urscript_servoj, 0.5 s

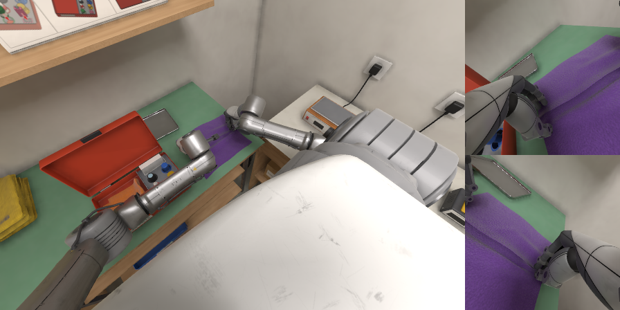R joints 0 44 -21 108 22 -57 32, 539 -404 17, -1 0 -100, 100 1 -1, 0, tips 17 40 134, 25 53 135, 7 52 135, -11 47 61. L joints 45 -1 -79 78 7 -85 92, 537 -173 17, -3 0 -100, -100 -3 3, 40, tips 14 -22 134, 26 -78 135, 7 -79 135, -11 -43 71. Torso joints 889. Base. Head -40 60. Camera 106 -46 711, 39 -32 -86, -64 -77 0
servoj([-0.0047, 0.7598, -0.3580, 1.8810, 0.3753, -0.9926, 0.5515]) # right
rq_move(255) # right
set_thumb([0.017, 0.040, 0.134]) # right
set_index([0.025, 0.053, 0.135]) # right
set_middle([0.007, 0.052, 0.135]) # right
set_ring([-0.011, 0.047, 0.061]) # right
servoj([0.7808, -0.0195, -1.3795, 1.3631, 0.1257, -1.4773, 1.5977]) # left
rq_move(157) # left
set_thumb([0.014, -0.022, 0.134]) # left
set_index([0.026, -0.078, 0.135]) # left
set_middle([0.007, -0.079, 0.135]) # left
set_ring([-0.011, -0.043, 0.071]) # left
set_torso([0.889])
set_base([0.000, 0.000, 0.0000])
set_head([-0.6947, 1.0398])

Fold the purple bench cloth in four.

servoj([-0.0030, 0.7597, -0.3587, 1.8762, 0.3792, -0.9910, 0.5501]) # right
set_thumb([0.018, 0.056, 0.128]) # right
set_index([0.023, 0.046, 0.132]) # right
set_middle([0.006, 0.044, 0.131]) # right
set_ring([-0.011, 0.046, 0.061]) # right
servoj([0.7765, -0.0213, -1.3838, 1.3519, 0.1222, -1.4664, 1.5999]) # left
set_thumb([0.014, -0.024, 0.134]) # left
set_middle([0.007, -0.078, 0.136]) # left
